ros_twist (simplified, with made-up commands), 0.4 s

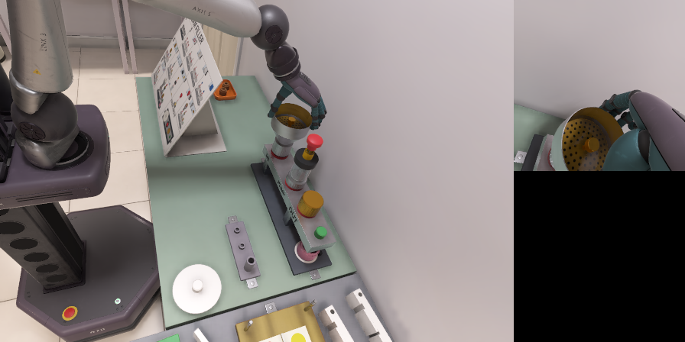R 605 -99 1038, -1 1 -100, 96 -28 -1, 95, tips 15 -9 123, 22 101 125, 4 100 125, -13 94 121, -28 95 107. Base. Camera 258 -582 1476, 34 56 -75, 93 -31 19

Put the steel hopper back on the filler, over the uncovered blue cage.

twist: {linear: {x: 0.000, y: 0.000, z: -0.003}, angular: {x: -0.01, y: 0.00, z: -1.56}}
gripper: {position: 0.081}
thumb: {thumb_x: -0.001, thumb_y: -0.096, thumb_z: 0.008}
index: {index_x: 0.005, index_y: 0.059, index_z: -0.003}
middle: {middle_x: 0.000, middle_y: 0.031, middle_z: 0.000}
ring: {ring_x: -0.002, ring_y: 0.016, ring_z: -0.003}
little: {little_x: 0.000, little_y: 0.000, little_z: 0.000}
cmd_vel: {linear: {x: 0.000, y: 0.000}, angular: {z: 0.000}}
